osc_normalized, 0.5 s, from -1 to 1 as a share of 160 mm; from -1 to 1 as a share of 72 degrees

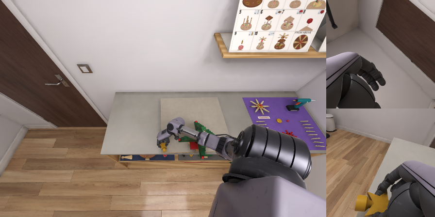R 328 -295 67, -25 32 -91, 87 49 -7, 11, tips 11 29 123, 22 65 125, 5 44 64, -12 41 57, -27 39 52. L 478 295 445, 69 8 -72, -73 12 -67, 42, tips 15 -18 124, 23 -76 125, 5 -75 125, -13 -76 122, -34 -76 109. Base. Head -60 58. Camera 194 -60 994, 27 -46 -84, -87 -50 0

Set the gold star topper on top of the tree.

[0.100, 0.013, 0.204, -0.005, -0.070, 0.042, 1.00, 0.006, 0.004, -0.006, 0.000, 0.000, 0.000, 0.000, 0.000, 0.000, -0.001, 0.005, -0.007, 0.000, 0.000, 0.000, 0.000, 0.000, 0.000, 0.000, 0.000, 0.000, 0.12, 0.000, 0.000, 0.000, 0.000, 0.000, 0.000, 0.000, 0.000, 0.000, 0.000, 0.000, 0.000, 0.000, 0.000, 0.000, 0.000, 0.000, 0.000, 0.000, 0.000]
